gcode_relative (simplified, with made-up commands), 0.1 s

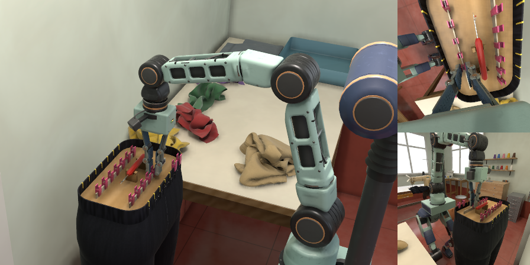R 483 -32 1009, 0 0 -100, 100 3 0, 13. Base. Camera -48 1117 1868, 29 -81 -51, -93 -37 6

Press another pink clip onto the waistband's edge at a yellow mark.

G91 G1 X0.0 Y0.0 Z0.0 A0.0 B0.0 C0.0 S0.3
